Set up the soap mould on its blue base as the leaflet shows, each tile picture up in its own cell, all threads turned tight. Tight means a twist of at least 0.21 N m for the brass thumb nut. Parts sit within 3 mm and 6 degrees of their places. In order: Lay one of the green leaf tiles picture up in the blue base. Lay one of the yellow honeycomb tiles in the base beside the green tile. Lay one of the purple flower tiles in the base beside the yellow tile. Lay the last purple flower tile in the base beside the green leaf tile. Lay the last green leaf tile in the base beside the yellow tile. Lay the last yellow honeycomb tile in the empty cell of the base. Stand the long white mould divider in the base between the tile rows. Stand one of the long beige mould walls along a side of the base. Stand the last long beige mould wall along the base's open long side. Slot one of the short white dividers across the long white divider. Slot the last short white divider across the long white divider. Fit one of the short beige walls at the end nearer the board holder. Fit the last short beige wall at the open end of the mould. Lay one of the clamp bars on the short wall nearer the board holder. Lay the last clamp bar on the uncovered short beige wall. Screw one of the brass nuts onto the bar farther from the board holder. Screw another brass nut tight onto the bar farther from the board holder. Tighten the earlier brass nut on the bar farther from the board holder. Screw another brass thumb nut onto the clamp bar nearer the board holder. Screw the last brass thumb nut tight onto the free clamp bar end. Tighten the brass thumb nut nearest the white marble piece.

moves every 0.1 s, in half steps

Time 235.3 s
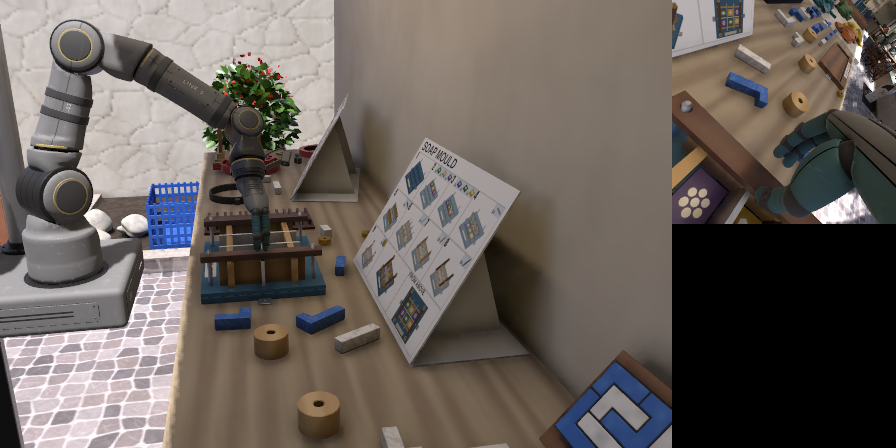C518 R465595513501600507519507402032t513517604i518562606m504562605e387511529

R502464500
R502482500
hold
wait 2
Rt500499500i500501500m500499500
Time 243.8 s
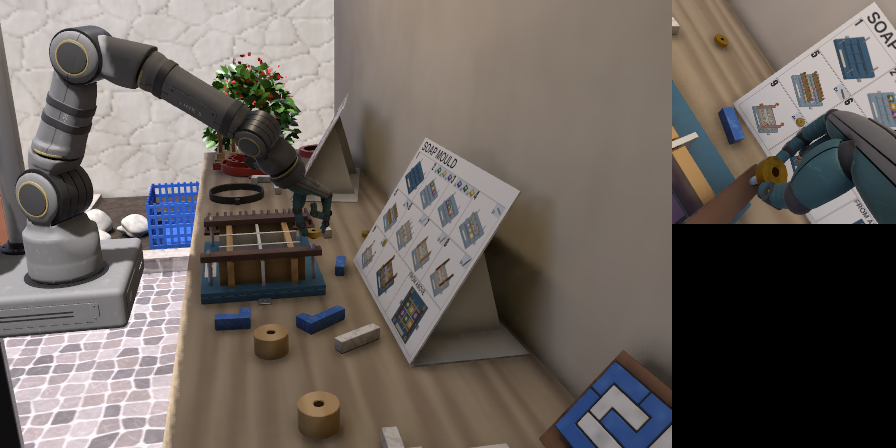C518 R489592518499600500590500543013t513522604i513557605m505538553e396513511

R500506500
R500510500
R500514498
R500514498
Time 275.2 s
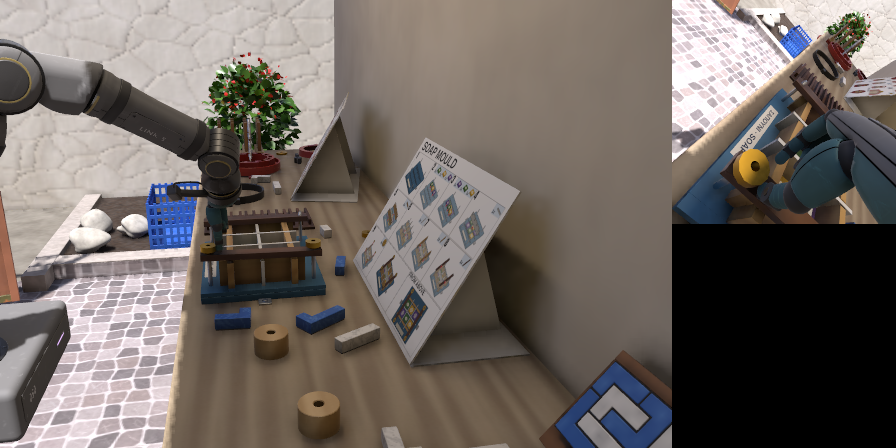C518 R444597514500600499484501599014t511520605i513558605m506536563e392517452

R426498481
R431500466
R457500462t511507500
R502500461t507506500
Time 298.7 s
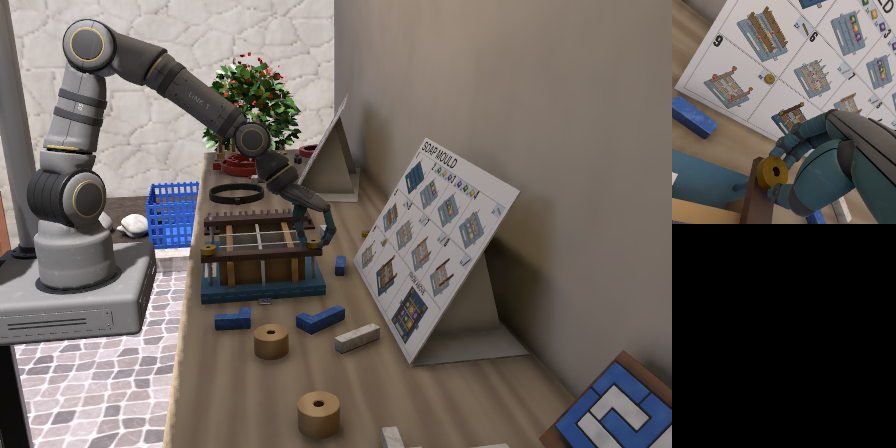C518 R489598518500600500598500481018t505525603i521555604m505555605e395511524

hold
hold
hold
R500500500500500500500t520529486i496485495m499487494
hold
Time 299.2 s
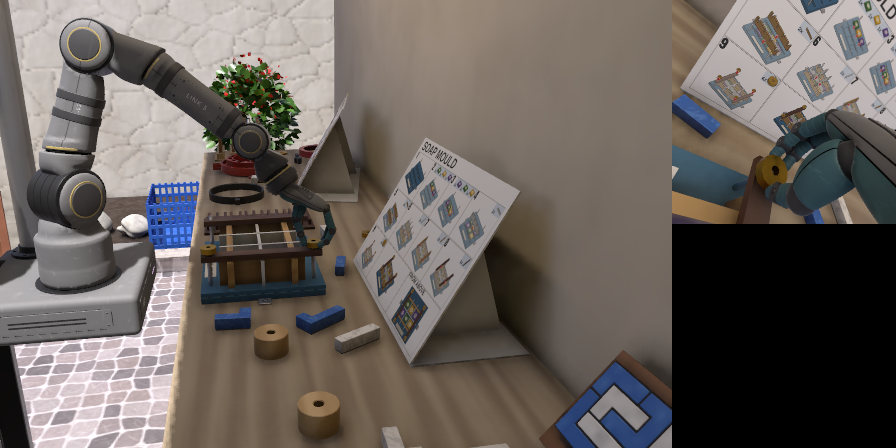C518 R489598518500600500599500484018t507524603i521555605m505555605e395511522

hold
hold
Rt515525489i498486495m499489495
Rt508511497i499494498m500495498
Rt500499500i500501500m501500500
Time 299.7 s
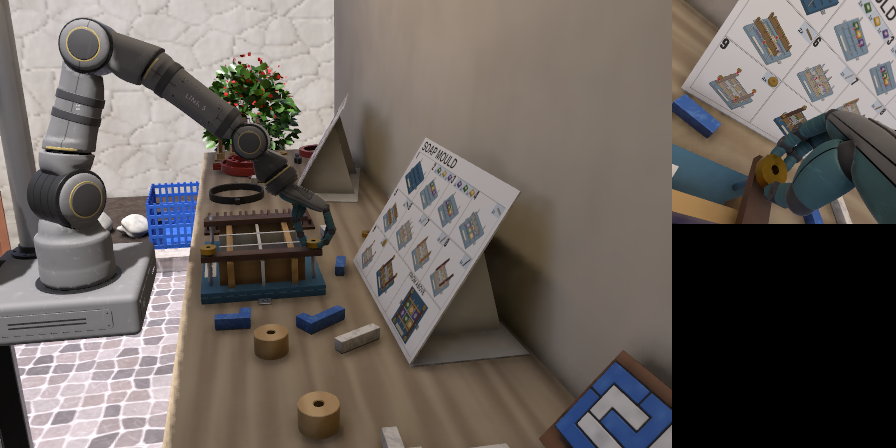C518 R489598518500600500599500485020t508524603i520557605m505555605e395511521

Rt500499500m500501500
Rt501498500i500502500m500502500
Rt501498500i500502500m500502500
Rt502496500i500504500m500504500
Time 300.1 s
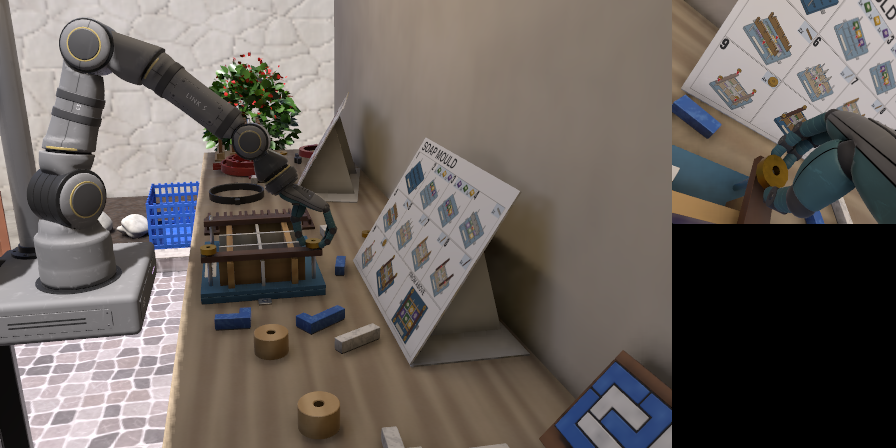C518 R489598518500600500599500484025t507521603i520559605m505558605e395511522

R502500500t504493500i500505500m500506500
Rt504495501i500503500m500504500
Rt504498501i500500501m500501500
Ri500499500
hold
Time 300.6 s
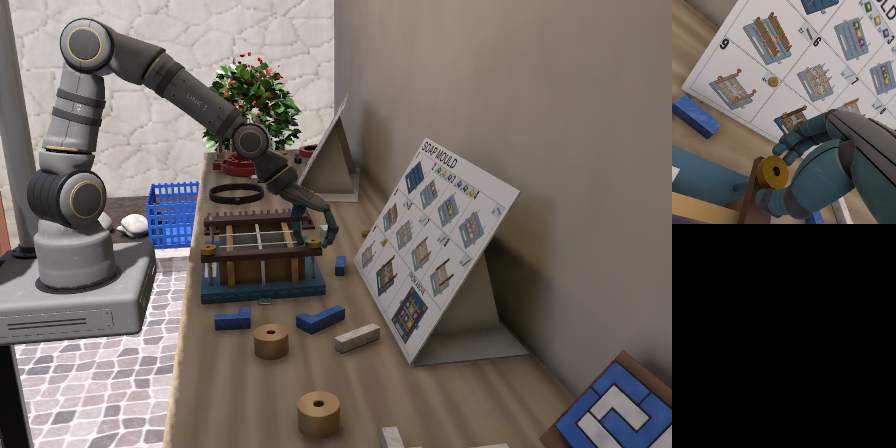C518 R489598518500600500599500484033t512516604i520562605m505562605e395511522

hold
R502476500t500499500i500502500m500502500
R502454500
R502440500500502500500
R500446500
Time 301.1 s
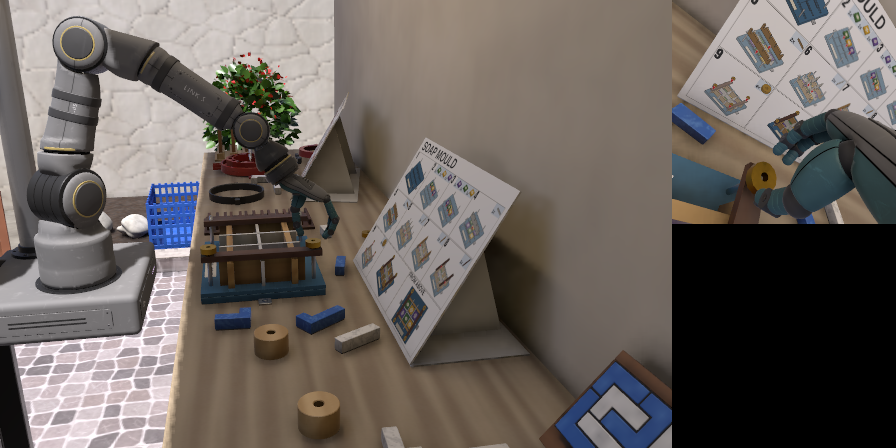C518 R489592518500600500599500484035t512516604i520564605m505564605e393510519

R500464500
hold
hold
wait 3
R502500500
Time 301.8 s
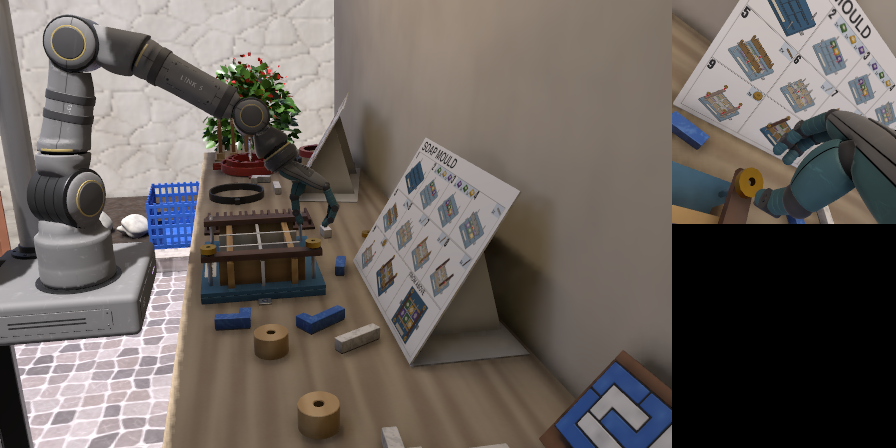C518 R489588519500600500599500483036t512515604i520564605m505564605e391509517

R502500502
hold
hold
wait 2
Rt500497501i499504501m500496499
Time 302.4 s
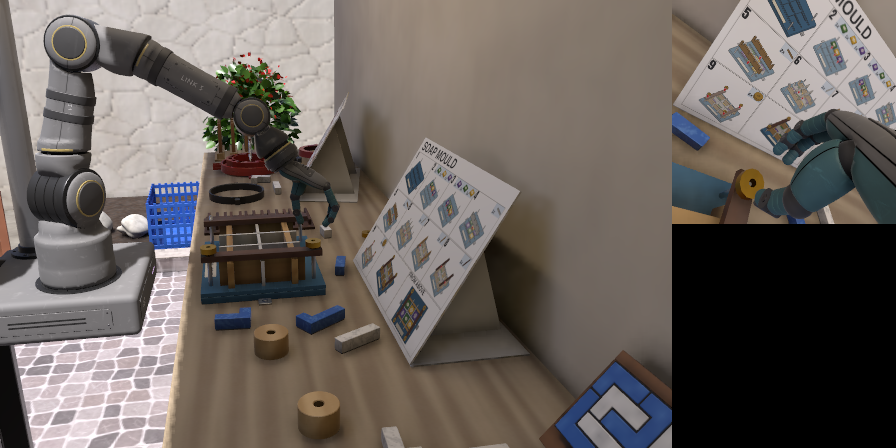C518 R489588519500600500599500483036t512515604i520564605m505564605e391509517

Rt500489501i497512501m499483489
Rt501481500i496520500m499477476
Rt501478498i496520498m500478463
Ri495513497m501488472
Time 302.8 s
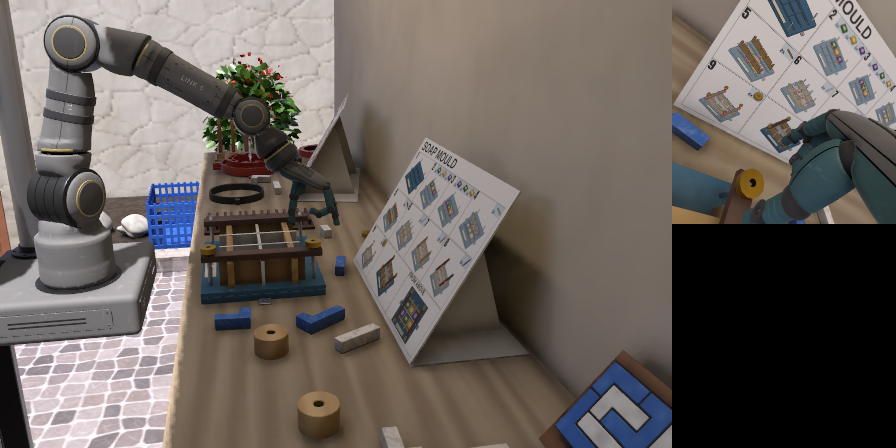C518 R489588519500600500599500483053t513495605i516585605m504538574e391509517

Rt500491498
Rm501499494
Rm500500496
Ri500501500m500501497
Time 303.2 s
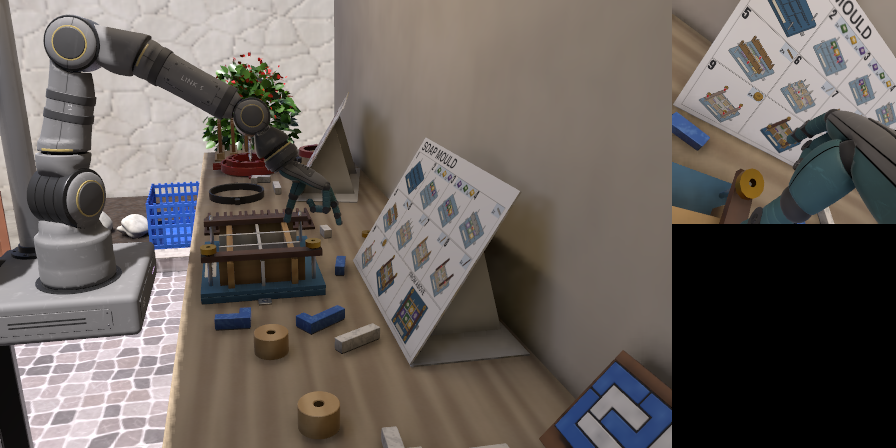C518 R489588519500600500599500483060t513490603i513589604m505536564e391509517

hold
hold
hold
R503482505500498500500t500508501i500497501
R508466517500496500500t500513502i500492502
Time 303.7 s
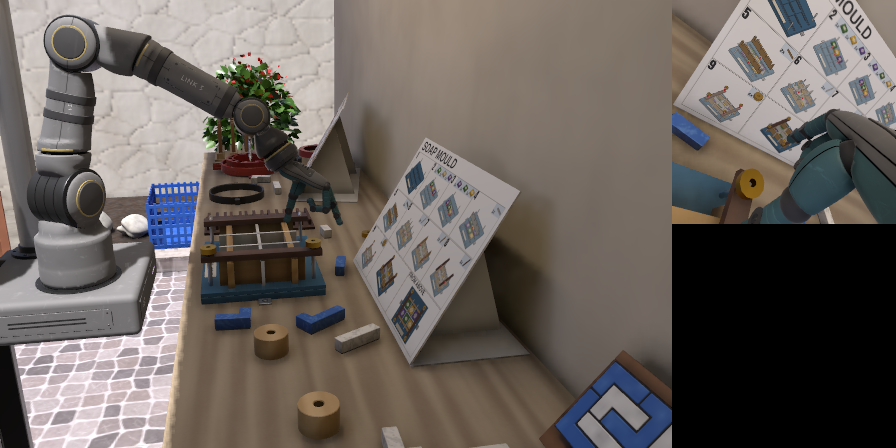C518 R489587519500600500599500483059t513491603i513589604m505537563e391509517

R520470545500490500500t500516501i500489501
R532490573500484500500t500513500i500488500
R542512597500478500500t500511500i500489500
R548524610500476500500t500506500i500488500
